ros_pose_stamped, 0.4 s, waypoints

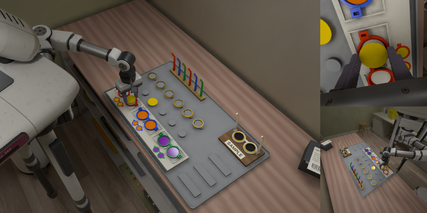R 586 -38 51, 0 0 -100, -94 33 0, 46. Base. Camera -111 -735 1134, 52 39 -76, 59 -81 -1
pose: {position: {x: 0.5863, y: -0.0376, z: 0.0506}, orientation: {x: 0.578, y: -0.816, z: 0.002, w: 0.002}}
gripper: {position: 0.0457}
base: {forward: 0.0000, left: 0.0000, turn_left: 0.000}

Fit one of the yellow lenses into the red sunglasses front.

pose: {position: {x: 0.5860, y: -0.0379, z: 0.0417}, orientation: {x: 0.578, y: -0.816, z: 0.002, w: 0.001}}
gripper: {position: 0.0440}
